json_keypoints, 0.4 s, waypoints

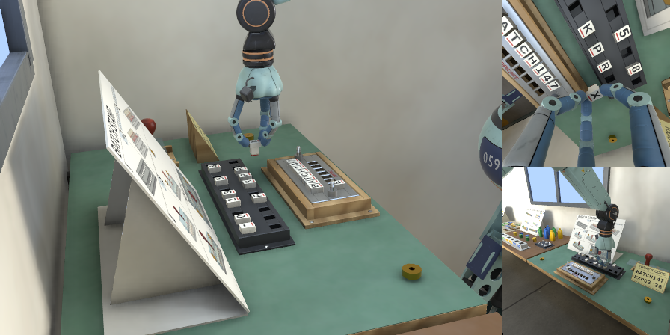R 525 -166 909, 1 0 -100, 44 -90 1, 18, tips 0 -9 147, 28 17 147, -8 5 147. Base. Camera 880 904 1307, -27 -88 -38, -95 32 -5
{"arm": {"points": [524.0, -165.6, 1028.5, 516.6, -148.6, 908.4, 533.5, -182.8, 908.6], "thumb": [0.0, -9.1, 147.4], "index": [28.0, 16.5, 147.5], "middle": [-8.2, 5.2, 147.2]}, "base": [0.0, 0.0, 0.000]}

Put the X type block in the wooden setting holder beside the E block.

{"arm": {"points": [451.3, -51.3, 1028.3, 446.6, -40.6, 908.3, 457.0, -61.5, 908.3], "thumb": [0.0, -7.9, 146.9], "index": [25.4, 14.7, 147.0], "middle": [-5.6, 5.0, 146.2]}}
